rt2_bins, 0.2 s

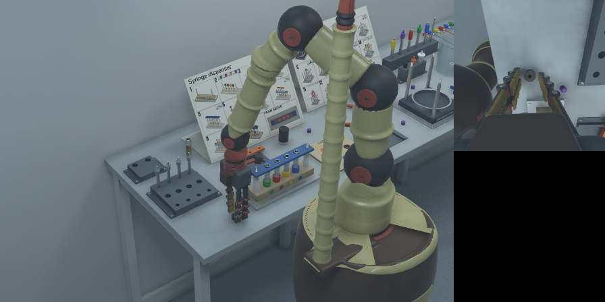R 370 185 35, -1 -1 -100, 100 4 -1, 38. Base. Camera -969 1108 1460, 67 -45 -59, -56 -83 -1

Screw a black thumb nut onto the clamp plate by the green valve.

0 129 128 122 128 128 128 181 128 128 128
